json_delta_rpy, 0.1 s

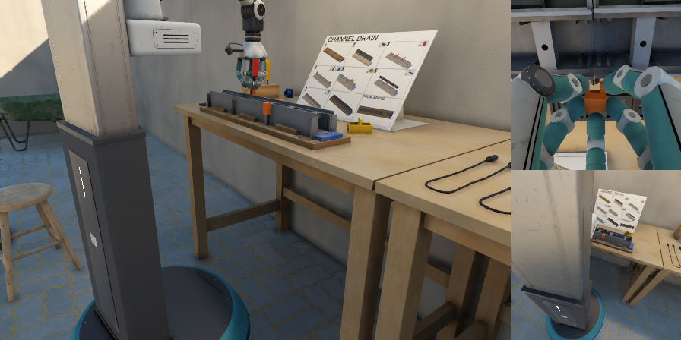R 495 60 976, -2 1 -100, 91 41 -2, 24, tips 0 -24 147, 23 -8 147, 10 13 151, -12 16 147, -16 -6 151. Base. Camera -383 -900 1100, 64 69 -34, 73 -68 -1

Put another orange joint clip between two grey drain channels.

{"arm": {"position": {"x": -0.2, "y": 0.6, "z": -2.7}, "grip": 0.06}}
